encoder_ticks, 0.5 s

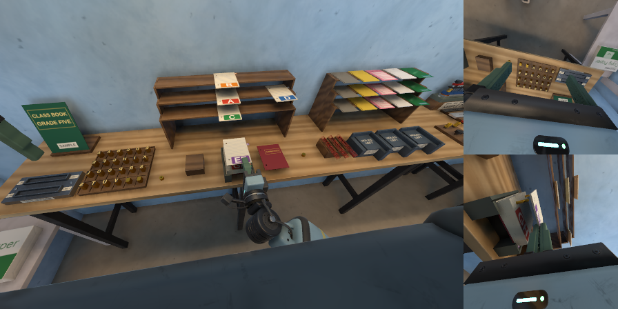R joints 28 23 -53 124 -57 -62 158, 472 -101 959, 100 2 -1, 1 0 100, 1. L joints 132 70 -83 114 -71 112 -132, 384 368 1172, 0 0 -100, 0 100 0, 110. Torso joints 460. Base. Head -8 49. Camera 157 -11 1373, 65 -9 -76, -14 -99 0
2368,2313,1450,3458,1401,1347,3846,1,3550,2849,1108,3340,1241,3327,541,110,460,0,0,2048,1956,2607

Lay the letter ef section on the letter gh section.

2363,2314,1450,3446,1393,1361,3860,0,3550,2849,1108,3341,1241,3327,542,110,460,0,0,2048,1956,2606
